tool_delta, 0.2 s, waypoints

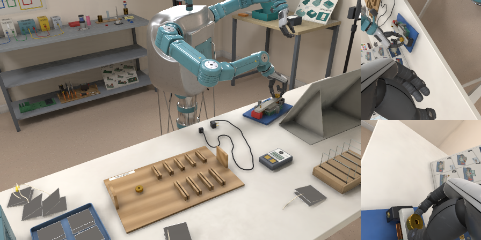R 441 713 1440, 0 100 0, 100 0 -3, 10, tips 12 29 124, 19 65 125, 7 45 70. L 603 514 1810, 68 73 -6, 46 -36 81, 22, tips 15 -28 124, 24 -65 125, 7 -66 125. Base. Camera 785, -3 50 87, 100 6 0

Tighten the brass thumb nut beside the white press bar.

R500500500500500500490t506505499i497495499m500500499 L500500500500500500499t500500500i500501500m500501500 B500500500
